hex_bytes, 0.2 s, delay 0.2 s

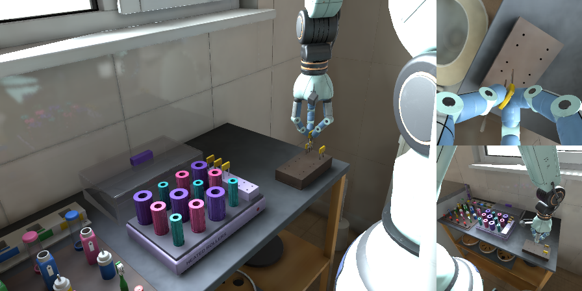R 215 378 789, 2 100 -2, -72 3 69, 2, tips 0 -12 146, 5 5 144, -6 5 144. Base. Camera 1272, -2 46 89, 100 5 0

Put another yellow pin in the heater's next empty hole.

A318BA7E981A8017F9FFF8008008008077F480A800800800800800800
